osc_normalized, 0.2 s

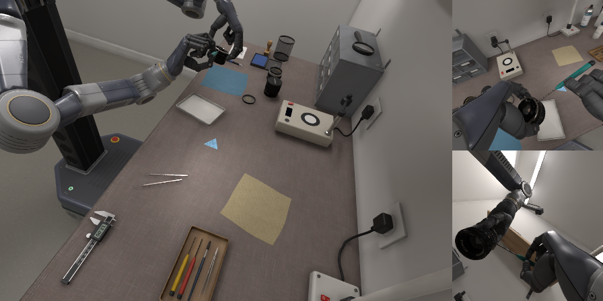R 517 12 263, 94 34 4, -17 34 92, 0, tips 18 35 107, 19 54 109, 7 45 64, -10 43 57, -22 42 52. L 496 107 220, -23 -36 -91, -97 0 25, 56, tips 15 -13 125, 24 -83 126, 6 -84 125, -10 -43 55, -22 -42 51. Camera 685 -605 596, -8 65 -75, 94 30 16

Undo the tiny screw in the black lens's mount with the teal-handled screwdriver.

[-0.007, 0.004, 0.005, 0.025, -0.217, 0.083, 1.00, 0.000, 0.000, 0.000, 0.000, 0.000, 0.000, 0.000, 0.000, 0.000, 0.000, 0.000, 0.000, 0.000, 0.000, 0.000, 0.000, 0.000, 0.000, 0.000, 0.000, 0.000, 0.15, 0.000, 0.000, 0.000, 0.000, 0.000, 0.000, 0.000, 0.000, 0.000, 0.000, 0.000, 0.000, 0.000, 0.000, 0.000]
